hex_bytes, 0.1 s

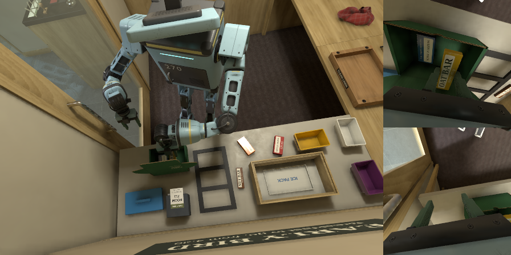R -489 1038 471, 4 97 -25, 99 1 17, 68. L -249 1059 291, 4 97 -25, 99 -1 11, 35. Base. Camera 1182, -12 91 39, 99 13 0

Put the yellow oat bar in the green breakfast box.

80080080080080080061D800800800800800800B90800800800
